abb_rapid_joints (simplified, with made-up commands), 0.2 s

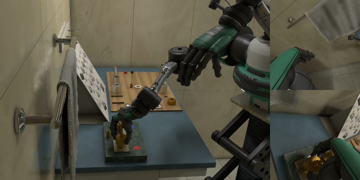R joints 91 -2 -90 42 50 -100 114, 647 -72 72, 0 -1 -100, 32 -95 1, 35, tips 14 21 124, 23 71 126, 6 71 125, -10 43 56, -22 42 51. L joints 99 40 -46 93 62 -108 37, 560 206 403, 0 0 -100, -100 0 0, 96, tips 15 12 123, 21 -106 124, 4 -106 125, -13 -107 122, -28 -104 102. Torso joints 212. Base. Camera 1053 780 669, -43 -81 -39, -89 45 5
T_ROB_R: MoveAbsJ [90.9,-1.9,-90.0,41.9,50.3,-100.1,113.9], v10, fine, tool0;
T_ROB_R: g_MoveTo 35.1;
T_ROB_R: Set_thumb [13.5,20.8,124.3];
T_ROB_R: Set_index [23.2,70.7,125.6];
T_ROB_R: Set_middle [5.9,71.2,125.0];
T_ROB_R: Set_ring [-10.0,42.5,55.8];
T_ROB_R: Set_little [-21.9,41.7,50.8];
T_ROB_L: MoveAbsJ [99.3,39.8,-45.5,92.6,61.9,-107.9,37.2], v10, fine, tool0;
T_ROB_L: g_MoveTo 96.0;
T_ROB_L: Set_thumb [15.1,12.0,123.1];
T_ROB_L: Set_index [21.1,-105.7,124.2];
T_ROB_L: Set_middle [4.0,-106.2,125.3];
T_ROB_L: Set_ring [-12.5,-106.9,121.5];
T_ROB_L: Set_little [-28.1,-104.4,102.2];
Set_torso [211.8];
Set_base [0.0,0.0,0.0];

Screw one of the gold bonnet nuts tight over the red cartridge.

T_ROB_R: MoveAbsJ [91.1,-1.6,-89.9,42.5,50.3,-100.0,113.3], v20, fine, tool0;
T_ROB_R: g_MoveTo 22.0;
T_ROB_R: Set_thumb [13.4,21.2,124.3];
T_ROB_R: Set_ring [-9.7,42.1,55.9];
T_ROB_R: Set_little [-21.9,41.7,51.9];
